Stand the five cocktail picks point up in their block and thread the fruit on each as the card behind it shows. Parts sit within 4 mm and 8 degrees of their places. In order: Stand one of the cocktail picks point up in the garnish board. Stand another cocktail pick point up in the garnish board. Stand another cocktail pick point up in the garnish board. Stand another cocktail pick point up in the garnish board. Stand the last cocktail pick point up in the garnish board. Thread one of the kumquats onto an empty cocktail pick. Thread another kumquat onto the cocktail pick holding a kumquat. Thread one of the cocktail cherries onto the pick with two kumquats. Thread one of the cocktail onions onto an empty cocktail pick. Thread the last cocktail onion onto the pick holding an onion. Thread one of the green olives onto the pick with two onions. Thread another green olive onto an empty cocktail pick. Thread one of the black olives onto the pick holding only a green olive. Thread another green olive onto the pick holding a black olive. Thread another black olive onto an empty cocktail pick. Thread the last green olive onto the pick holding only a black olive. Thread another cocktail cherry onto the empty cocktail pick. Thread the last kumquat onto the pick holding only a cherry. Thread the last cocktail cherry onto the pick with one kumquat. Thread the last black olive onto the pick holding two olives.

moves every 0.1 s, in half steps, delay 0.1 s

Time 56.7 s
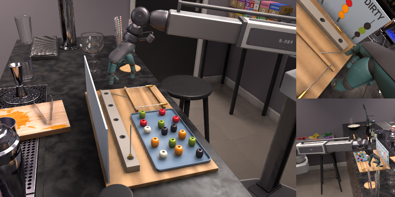C528 R480602486515598508414517452070t521509625i525604619m506585624r492529574l482530567e519549496

Rm500513498r500501502
Rl501501502
R497498496500506498500t500502500i500497501m500495500r499502502
R492494491499518496500t500506500i500494502m500489500
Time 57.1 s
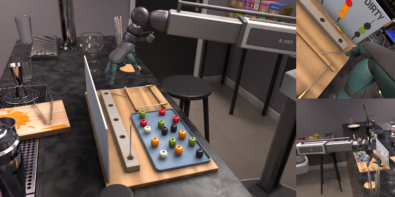C528 R480602485516598508414518453093t515491622i524603619m506603623r492531577l482532570e519549495

R487492486501528496500t500510500i500491503m500487501
R484490483501534494500t500511500i500490503m500488500
R484490481501536494500t500510500i500489502m500489500
R484490481501536494500t500510500i500489502m500496500
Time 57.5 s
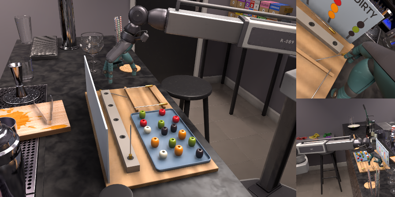C528 R477600483521598504407521471075t515501622i524593622m506589623r491532578l482532570e517547491

R484490483501538494500t500510500i500493501m500496500
R482490481501538494500i500495500m500497500
R480492481501538494500t500500499i500499500
R481494483500536492500t500499500
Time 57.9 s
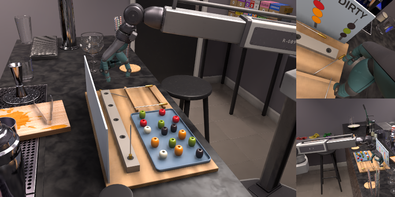C528 R474598478527596498404527502057t515512622i524583623m506583623r491532578l482532570e512544483

R480496481500536492500t499500500i500499500
R480500481501538494500t500502500
R481510483501534494500t500503500i499500500m500497500r500499499
R483526485501528496500t500501500i500503500m501500500
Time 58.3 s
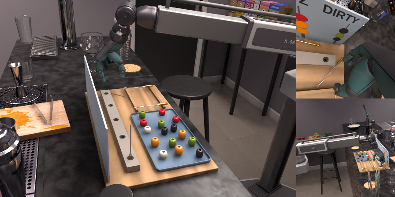C528 R470598475530595491408531525056t515512622i524583623m506583623r491532578l482532570e507543478

R488528490500520498500i500502500
R495516497t500504500i500499500m500499500r500500499l501500500
Rt500509499i500496500m500496499r500499496l501500497
Rt501512498i499495500m499494499l502499496
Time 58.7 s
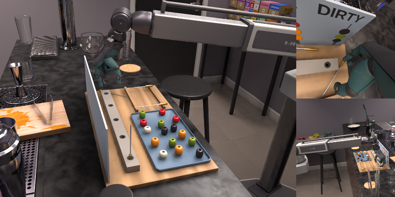C528 R468602473530595487412533535053t515514622i524584623m507581623r491531578l482532570e504547474

Rt500497500i500502500m500502500r500500501l500501501
Rt500488501i500505500m500508501r500501502
Rt499487501l500501502
Rm500505500l500500502
